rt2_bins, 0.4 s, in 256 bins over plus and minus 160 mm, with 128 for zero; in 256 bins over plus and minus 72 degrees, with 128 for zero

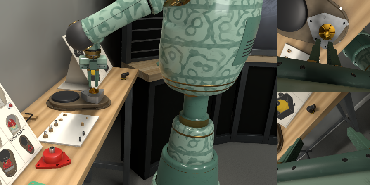R 324 -307 954, 73 29 -62, 4 -92 -39, 110. L 410 163 962, 2 -1 -100, -71 -71 0, 17. Base. Camera -426 1113 1422, 50 -79 -37, -84 -55 4

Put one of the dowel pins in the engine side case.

0 128 128 128 128 128 128 0 88 188 127 118 119 163 216 128 128 128
